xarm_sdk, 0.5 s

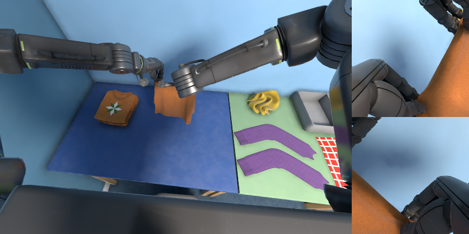R 530 -17 1081, 20 -6 -98, 96 -18 21, 2, tips 8 29 104, 18 43 106, 2 43 107, -11 40 103, -23 40 92. L 569 111 1081, 20 -6 -98, -75 63 -19, 0, tips 16 -30 105, 18 -44 106, 4 -42 106, -11 -38 102, -23 -40 92. Base. Head 4 57. Camera 124 7 1496, 54 4 -84, 8 -100 0
right.set_servo_cartesian([530.0, -17.0, 1080.9, 168.1, 1.5, 79.0])
right.set_gripper_position(18)
right.move_thumb(8.4, 28.6, 104.2)
right.move_index(18.1, 42.6, 105.7)
right.move_middle(2.4, 43.3, 107.1)
right.move_ring(-10.6, 40.5, 103.1)
right.move_little(-23.2, 39.8, 91.8)
left.set_servo_cartesian([569.1, 111.0, 1080.8, -168.9, 4.3, -129.2])
left.set_gripper_position(1)
left.move_thumb(16.2, -30.2, 104.9)
left.move_index(18.1, -43.8, 106.0)
left.move_middle(4.1, -41.9, 106.1)
left.move_ring(-10.5, -38.0, 102.1)
left.move_little(-23.2, -40.2, 91.9)
base.move(0.0, 0.0, 0.0)
head.move(4.5, 57.3)

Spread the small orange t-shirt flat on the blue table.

right.set_servo_cartesian([565.7, -10.0, 1081.8, 159.9, 3.1, 81.0])
right.set_gripper_position(0)
right.move_thumb(18.7, 68.1, 81.6)
right.move_index(15.1, 19.5, 93.1)
right.move_middle(4.7, 28.7, 98.8)
right.move_ring(-9.1, 33.8, 99.7)
right.move_little(-23.3, 40.0, 91.7)
left.set_servo_cartesian([603.9, 117.7, 1081.7, -160.9, 7.6, -128.0])
left.set_gripper_position(0)
left.move_thumb(18.3, -69.5, 81.3)
left.move_index(14.6, -17.8, 91.7)
left.move_middle(4.4, -29.8, 98.9)
left.move_ring(-10.3, -38.1, 101.7)
left.move_little(-23.1, -40.4, 91.9)
base.move(0.0, -0.1, 0.0)
